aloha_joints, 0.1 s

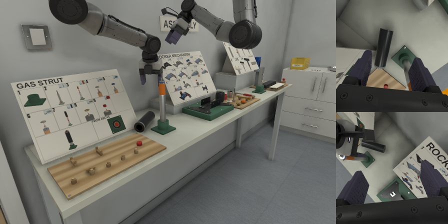R joints -19 -8 6 140 24 -99 129, 304 -165 1168, 37 43 -82, 76 -65 0, 94. L joints 47 20 -111 104 26 -63 -139, 293 3 990, 17 -19 -97, -90 -44 -7, 68. Torso joints 680. Base. Camera -330 670 1168, 59 -73 -34, -79 -62 -3
[0.827, 0.352, -1.941, 1.810, 0.460, -1.092, -2.422, 0.72, -0.337, -0.142, 0.102, 2.440, 0.417, -1.736, 2.256, 1.00, 0.680, 0.000, 0.000, 0.000]

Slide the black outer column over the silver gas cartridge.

[0.804, 0.250, -1.977, 1.577, 0.547, -1.063, -2.501, 0.72, -0.337, -0.142, 0.103, 2.440, 0.418, -1.736, 2.256, 1.00, 0.680, 0.000, 0.000, 0.000]
